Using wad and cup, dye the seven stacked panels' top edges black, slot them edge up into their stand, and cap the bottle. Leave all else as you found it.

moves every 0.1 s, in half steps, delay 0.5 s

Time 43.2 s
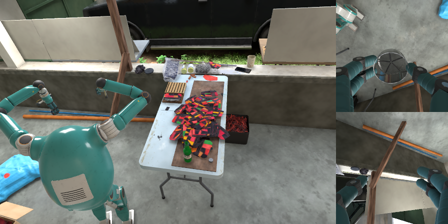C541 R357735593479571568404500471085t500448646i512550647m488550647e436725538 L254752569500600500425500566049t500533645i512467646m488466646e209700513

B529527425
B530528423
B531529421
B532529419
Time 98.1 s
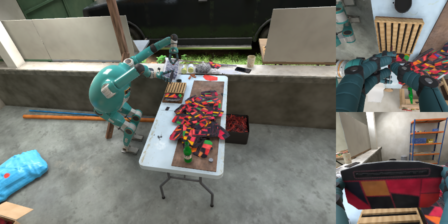C541 R477782700597500476476500403126t500415639i512583641m488585640e412734658 L483767728489587452597500478000t500506644i512491646m488491646e434752791

hold
R498502500 L498502502
R490512505 L490514505
R481526509 L481530509
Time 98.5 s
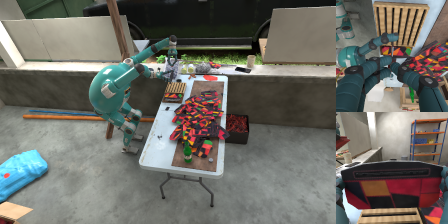C541 R477782700597500476476499403126t500415639i512583641m488585640e412734658 L480765718488587452597501477000t500506644i512491646m488491646e436751788

R469544516 L471546516
R459556518 L461558520
R455560521500500502500 L457564523
R457558521 L457562523
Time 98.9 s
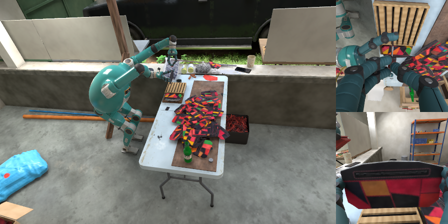C541 R477782700597500476476499403126t500415639i512583640m488585640e412734658 L480765718488586451597500477000t500506644i512491646m488491646e436751788

R465546516 L467550518
R475532512 L477534511
R486518507 L488518505
L496506502
